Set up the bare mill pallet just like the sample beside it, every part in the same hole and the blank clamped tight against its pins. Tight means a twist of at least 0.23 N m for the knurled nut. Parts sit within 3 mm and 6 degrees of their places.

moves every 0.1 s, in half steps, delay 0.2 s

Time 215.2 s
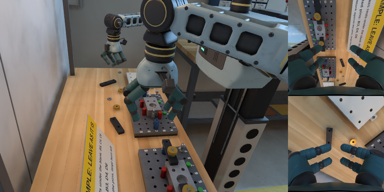C530 R470605498501600500578499438018t519483609i519517609m481517609r481483609e528546547 L513569347500600501402500482064t519540624i519461624m481460624r481540624e580525311

R478592511500512503500t500494500i500506500m500506500r500494500
R487572506t500492500i500508500m500508500r500492500
R493550504
R498528501
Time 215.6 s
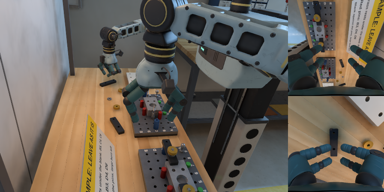C530 R464621500501600500572499431020t519482609i519518609m481518609r481482609e526552544 L513568346500600500402500482064t519540624i519461624m481460624r481540624e580525311

Rm500501500
hold
hold
hold
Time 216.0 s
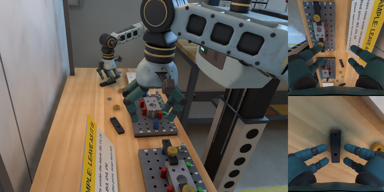C530 R463627501500600500571500430033t519475609i519525609m481525609r481475609e525554543 L513568346500600500402500482064t519540624i519461624m481460624r481540624e580525311

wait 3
R501504502
R501510502500502500500
R501522502e495502494
R501528502
R500528500
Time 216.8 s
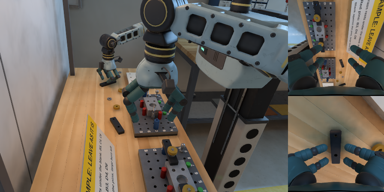C530 R463628501500600500571500429033t519475609i519525609m481525609r481475609e525554543 L513568346500600500402500482064t519540624i519461624m481460624r481540624e580525311

R502522499
R502514499
hold
hold
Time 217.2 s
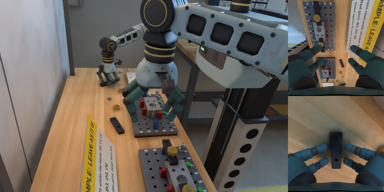C530 R463632501500600500571500429033t519475609i519525609m481525609r481475609e524555542 L513568346500600500402500482064t519540624i519461624m481460624r481540624e580525311

Rt500505500i500495500m500495500r500505500
hold
Rt500505500i500495500m500495500r500505500
Rt500505500i500495500m500495500r500505500
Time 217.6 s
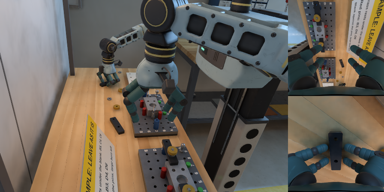C530 R463633501500600500571500429027t519479609i519522609m481521609r481478609e524555542 L513568346500600500402500482064t519540624i519461624m481460624r481540624e580525311

Rt500500501i500495500m500495500r500505500
Rt500501500i500499500m500499500r500501500
Rt500503498i500495497m500495497r500505497
R501502502t500507495i500491493m500490493r500510493
Rt500509494i500487491m500487491r500513491
